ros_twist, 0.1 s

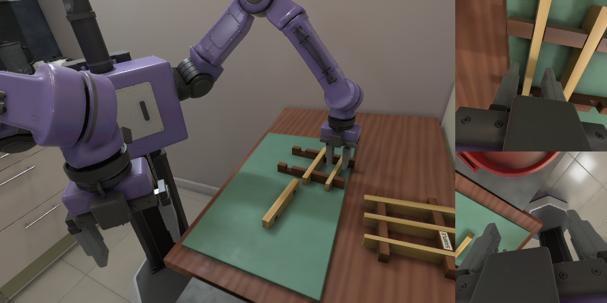R 536 -54 236, 0 0 -100, -21 -98 0, 94. L 412 513 55, 0 0 -100, -91 -42 0, 33. Base. Camera 835 -24 520, -78 35 -52, 48 87 -14

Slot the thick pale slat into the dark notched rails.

right_twist: {linear: {x: 0.000, y: 0.000, z: 0.000}, angular: {x: 0.00, y: 0.00, z: 0.00}}
right_gripper: {position: 0.094}
left_twist: {linear: {x: -0.008, y: -0.184, z: 0.071}, angular: {x: -0.08, y: 0.03, z: 0.00}}
left_gripper: {position: 0.043}
cmd_vel: {linear: {x: 0.000, y: 0.000}, angular: {z: 0.00}}
